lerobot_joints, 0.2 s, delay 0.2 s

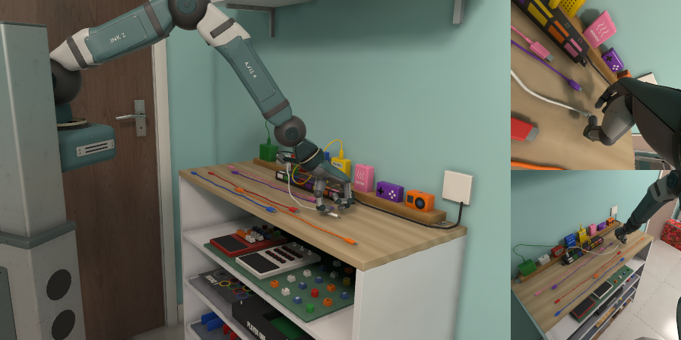R joints 63 56 90 -5 -21, 352 -580 13, -16 -15 -97, 68 -73 0, 10, tips 17 29 106, 18 64 108, 6 44 74. Torso joints 712. Base. Camera -671 -816 376, 89 39 -24, 41 -91 1
{"j1.pos": 63.5, "j2.pos": 56.3, "j3.pos": 90.0, "j4.pos": -5.2, "j5.pos": -20.9, "grip.pos": 10, "thumb_x.pos": 17.1, "thumb_y.pos": 29.1, "thumb_z.pos": 106.4, "index_x.pos": 17.8, "index_y.pos": 64.0, "index_z.pos": 107.7, "middle_x.pos": 6.3, "middle_y.pos": 43.9, "middle_z.pos": 74.1, "t1.pos": 712.2, "forward.pos": 0.0, "left.pos": 0.0, "turn_left.pos": 0.0}

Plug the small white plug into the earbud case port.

{"j1.pos": 63.9, "j2.pos": 52.0, "j3.pos": 91.5, "j4.pos": -2.3, "j5.pos": -20.9, "grip.pos": 11, "thumb_x.pos": 17.0, "thumb_y.pos": 29.2, "thumb_z.pos": 106.3, "index_x.pos": 17.3, "index_y.pos": 63.5, "index_z.pos": 107.5, "middle_x.pos": 6.3, "middle_y.pos": 44.0, "middle_z.pos": 74.4, "t1.pos": 712.1, "forward.pos": 0.0, "left.pos": 0.0, "turn_left.pos": 0.0}
